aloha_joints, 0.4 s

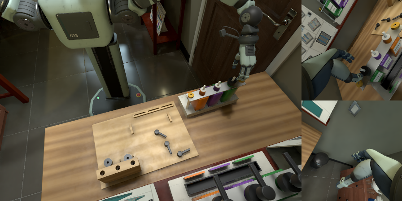R joints 169 36 40 88 78 -27 -38, 475 -328 1239, 1 0 -100, 96 -29 0, 81, tips 13 -10 103, 18 89 104, 3 90 105, -11 90 102. L joints 154 43 -68 74 -54 -29 -32, 369 643 999, 0 0 -100, -100 -1 0, 48, tips 13 -9 104, 20 -70 105, 5 -69 105, -8 -34 55. Torso joints 696. Base. Camera 812 277 1536, -54 1 -84, 7 100 -3
[2.684, 0.752, -1.185, 1.286, -0.951, -0.507, -0.562, 0.59, 0.013, -0.009, 0.104, 0.020, -0.070, 0.105, 0.005, -0.069, 0.105, -0.008, -0.034, 0.055, 2.957, 0.634, 0.705, 1.535, 1.362, -0.467, -0.655, 1.00, 0.013, -0.010, 0.103, 0.018, 0.089, 0.104, 0.003, 0.090, 0.105, -0.011, 0.090, 0.102, 0.696, 0.000, 0.000, 0.000]

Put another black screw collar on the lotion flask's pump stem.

[2.671, 0.463, -1.160, 1.741, -0.857, -0.215, -0.507, 0.60, 0.013, -0.009, 0.104, 0.019, -0.070, 0.105, 0.005, -0.069, 0.105, -0.008, -0.034, 0.054, 2.956, 0.632, 0.705, 1.534, 1.362, -0.468, -0.655, 1.00, 0.013, -0.010, 0.103, 0.018, 0.089, 0.104, 0.003, 0.090, 0.105, -0.011, 0.090, 0.102, 0.696, 0.000, 0.000, 0.000]
